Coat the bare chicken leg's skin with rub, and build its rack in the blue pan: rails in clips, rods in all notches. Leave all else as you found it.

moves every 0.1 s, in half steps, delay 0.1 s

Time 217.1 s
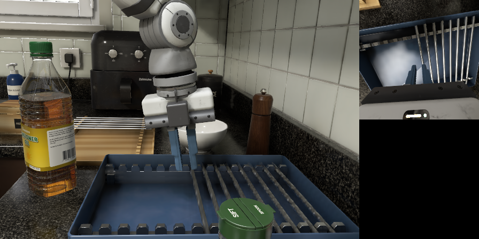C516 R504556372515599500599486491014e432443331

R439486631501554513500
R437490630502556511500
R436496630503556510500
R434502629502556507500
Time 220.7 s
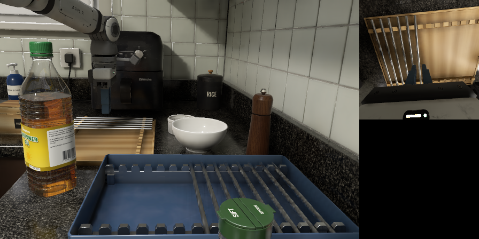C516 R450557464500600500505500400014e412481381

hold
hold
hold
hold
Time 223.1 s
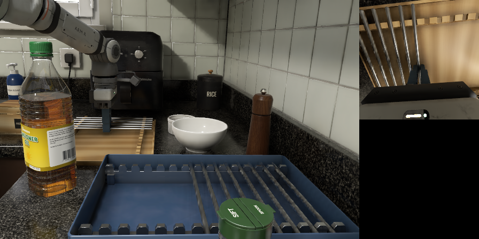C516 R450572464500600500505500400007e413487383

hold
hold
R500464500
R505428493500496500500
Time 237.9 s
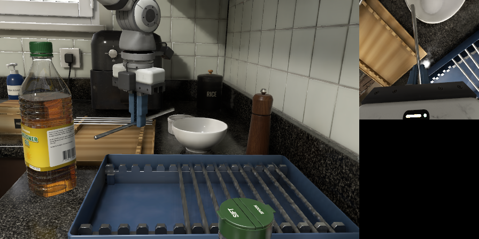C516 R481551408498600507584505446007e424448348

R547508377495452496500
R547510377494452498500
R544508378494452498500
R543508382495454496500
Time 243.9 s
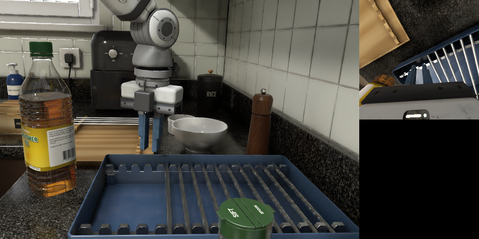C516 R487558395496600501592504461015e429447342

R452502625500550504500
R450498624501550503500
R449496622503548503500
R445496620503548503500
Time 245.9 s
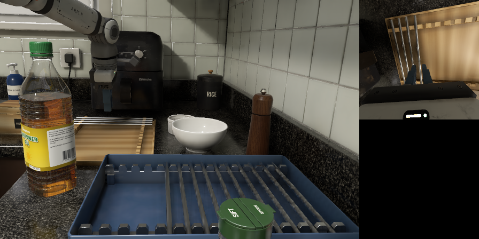C516 R449557474499598518504518402015e412480381

hold
hold
hold
hold
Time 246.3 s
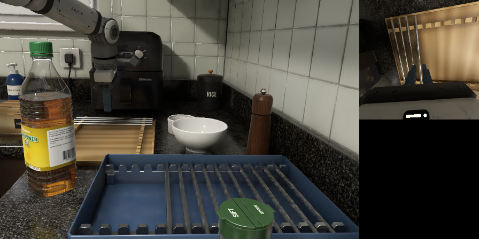C516 R449557474499598518504518402015e412480381

hold
hold
hold
hold
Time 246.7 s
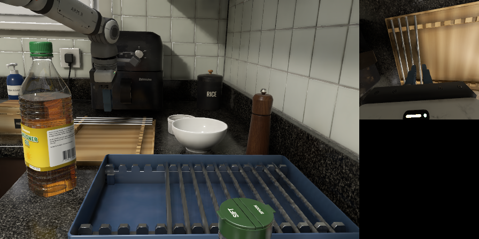C516 R449557474499598518504518402015e412480381

hold
hold
hold
hold
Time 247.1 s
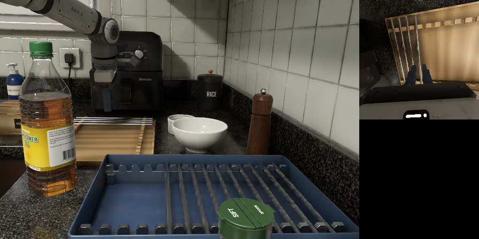C516 R449557474499598518504518402015e412480381

hold
hold
hold
R501526503
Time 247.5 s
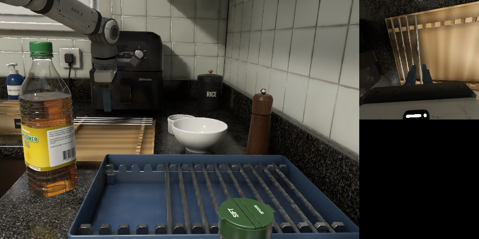C516 R449557474499598518504518402015e412480381

R500552506
R499560508
R499548508
R500534506
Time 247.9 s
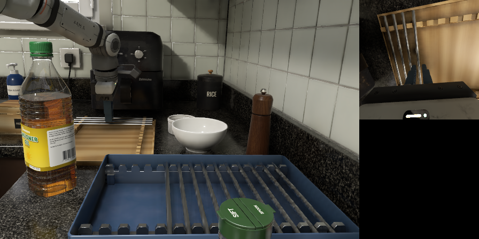C516 R449567475499598517504518402015e412485383

R500526504
R499514504
R499504502
hold
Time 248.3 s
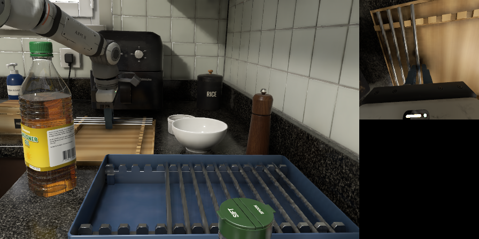C516 R449572476499598518504518402015e413489384

hold
R501500498500500500485
hold
R500498500
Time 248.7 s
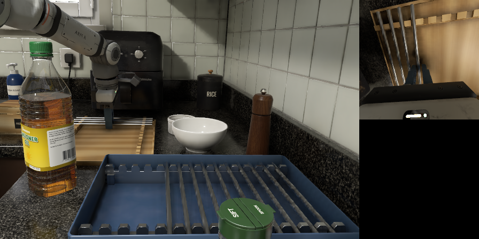C516 R449572476499598518504518402014e413489384

hold
hold
hold
hold
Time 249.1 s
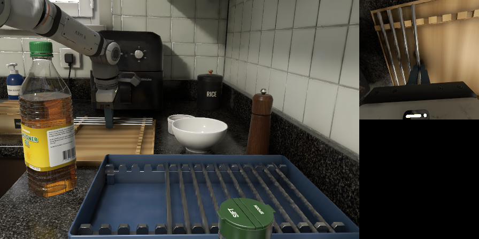C516 R449572476499598518504518402007e413489384

hold
hold
hold
hold
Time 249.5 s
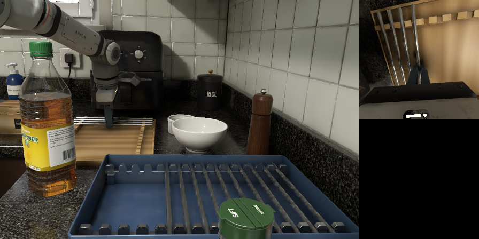C516 R449572476499598518504518402007e413489384

hold
hold
R501462498
R504426489498496499500
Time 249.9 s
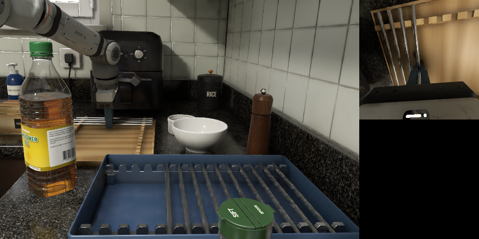C516 R449571476499598517504517402007e413489384

R522420448494478498500
R540444406488460498500
R553462383487450499500
R555472378487448499500
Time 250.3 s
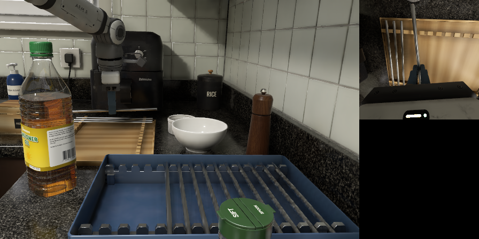C516 R457556460497599511529512405007e416471375

R554478375490448498500
R554480375493448497500
R555482373494448498500
R554484375497450497500
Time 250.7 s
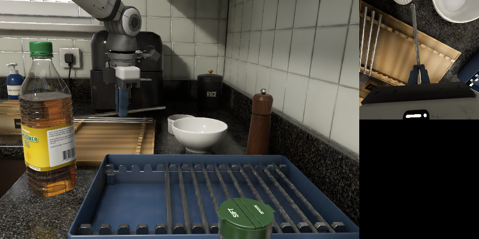C516 R467552437496600505559507419007e419460365

R552490374499452497500
R548494373501452498500
R547500372499452497500
R545504372499452497500
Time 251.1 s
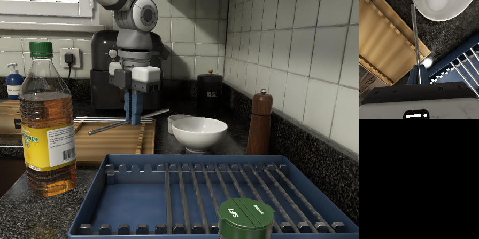C516 R479551406496600503586506449007e424446347

R540508372497452497500
R538508371498452495500
R537508371498452495500
R533510374498454495500
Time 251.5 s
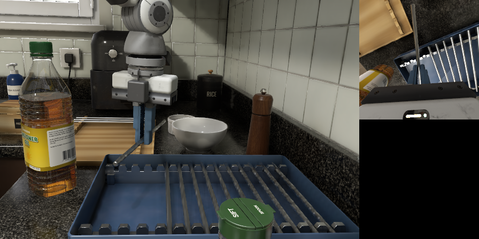C516 R486552382497600502598503478007e426442337

R527510395498460495500
R519506422497470497500
R510502457499484497500
hold
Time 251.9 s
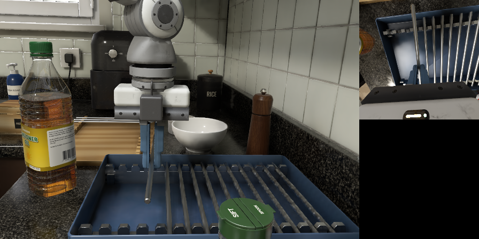C516 R491554362500600500600500504007e427438327

hold
R499498502498500499500
hold
hold
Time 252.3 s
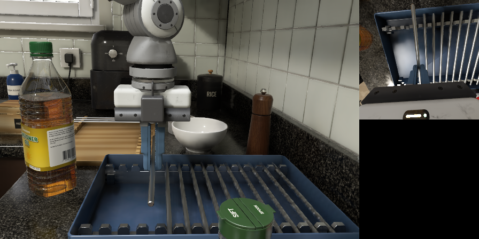C516 R491554361500600500600500505007e427437326

hold
hold
hold
hold
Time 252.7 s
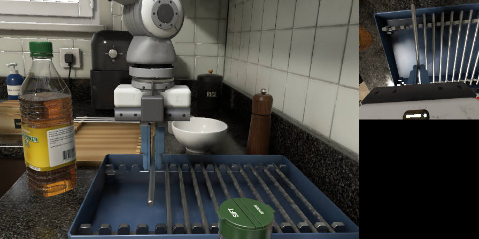C516 R491554361500600500600500505007e427437326

R500500500
hold
hold
hold
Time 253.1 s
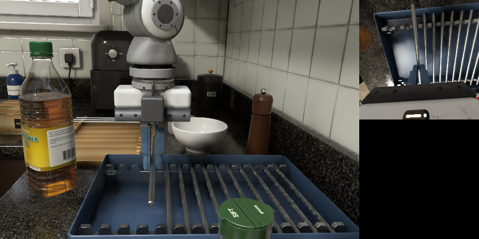C516 R491554361500600500600500505007e427438326

hold
hold
hold
hold
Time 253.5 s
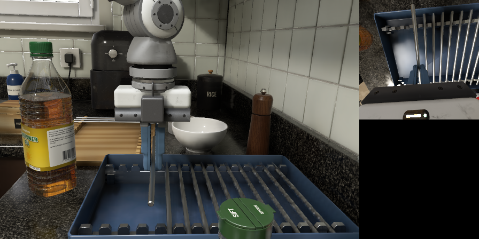C516 R491554361500600500600500505007e427438326

hold
hold
hold
hold
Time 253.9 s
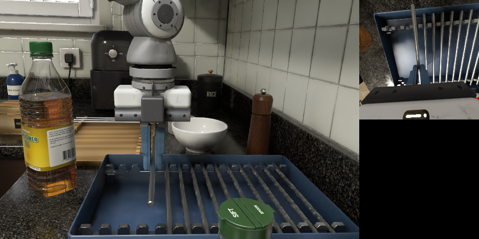C516 R491554361500600500600500505007e427438326

hold
hold
hold
hold
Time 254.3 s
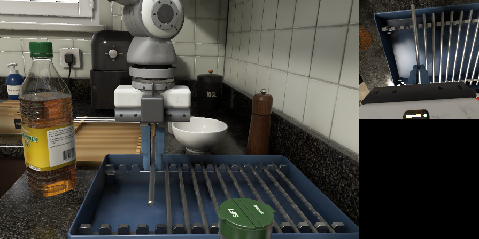C516 R491554361500600500600500505007e427438326

hold
hold
hold
hold
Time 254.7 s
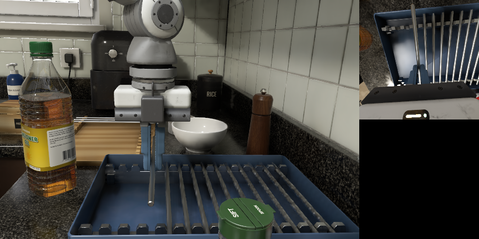C516 R491554361500600500600500505007e427438326

hold
R500504500
R499526502
R499550502
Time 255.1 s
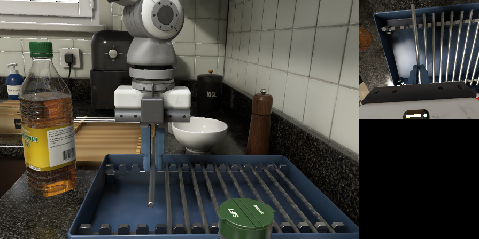C516 R491555361500600500600500505007e427438326

R499556502
R500548500
R500536500
R500526500
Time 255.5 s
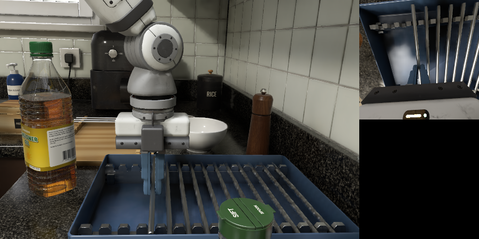C516 R491566361500600500600500505007e432442329

R500514500
hold
hold
hold
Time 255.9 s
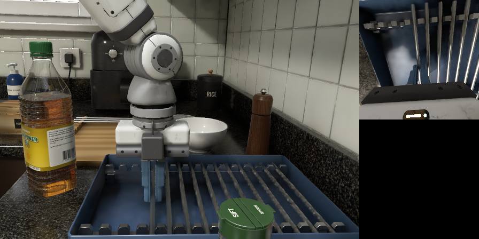C516 R491568361501600500600499505007e433444330

R498502499499500502510
R498502499500500500508
R498502499500500500500
hold
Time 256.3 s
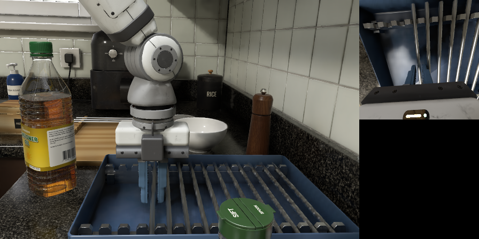C516 R491569361500600500600500505017e434444330

R500494500
R500466500
R497434507502504501500
R485438550501520503500
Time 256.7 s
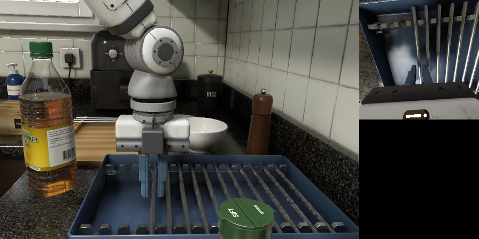C516 R491562362500600500600500504015e430441328

R472464601502536505500
R466492628502546507500
R465502632502550505500
R463504629502550505500
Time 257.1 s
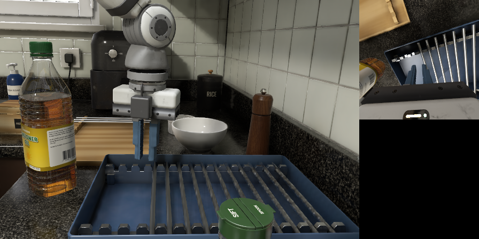C516 R486558383497600501597503478015e428442335

R461506631502548505500
R459506630502548505500
R459502630504550506500
R457498629504550506500
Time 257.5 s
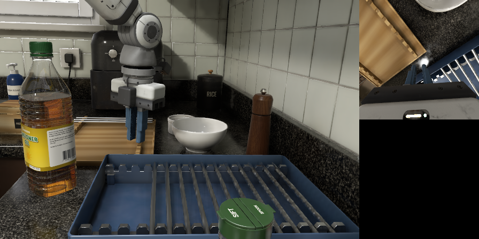C516 R477558410495600504583507445015e426450349

R453496628505550504500
R452496627506550502500
R450496626507550503500
R448498626509550504500
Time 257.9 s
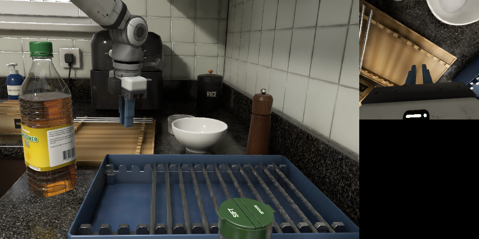C516 R468558438495599509557510418015e422459362

R448500626511550504500
R444500624513550505500
R443498622515548506500
R450498603516540504500
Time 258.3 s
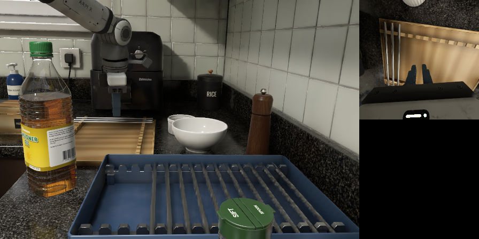C516 R456558465496598518523518405015e417471374

R462498578512532502500
R480498542508518501500
R494500515504506501500
hold
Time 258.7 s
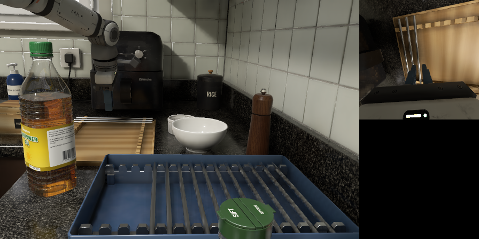C516 R449558479499597525504525403015e412480381

hold
hold
hold
hold
